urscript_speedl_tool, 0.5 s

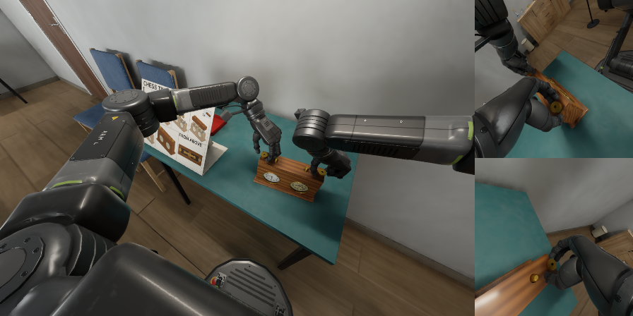R 261 426 296, 1 100 0, 100 -1 9, 31, tips 15 24 124, 23 70 125, 6 70 125, -10 40 66, -22 39 59. L 83 426 377, 1 100 0, -73 0 68, 31, tips 15 -23 124, 24 -70 125, 6 -70 125, -10 -41 66, -22 -39 59. Base. Camera 1345, -2 76 65, 100 3 0

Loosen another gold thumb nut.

speedl(in_tool([0.001, 0.003, 0.000, 0.00, 0.00, -0.07]), a=5) # right
rq_move(239) # right
set_thumb([0.000, 0.014, -0.001]) # right
set_index([0.000, -0.015, 0.000]) # right
set_middle([0.000, -0.014, 0.000]) # right
set_ring([0.000, 0.000, 0.000]) # right
set_little([0.000, 0.000, 0.000]) # right
speedl(in_tool([0.000, 0.000, 0.000, 0.00, 0.00, -0.07]), a=5) # left
rq_move(240) # left
set_thumb([0.000, -0.017, 0.002]) # left
set_index([0.000, 0.017, 0.000]) # left
set_middle([0.001, 0.011, 0.000]) # left
set_ring([0.000, 0.000, 0.000]) # left
set_little([0.000, 0.000, 0.000]) # left
set_base([0.000, 0.000, 0.000])
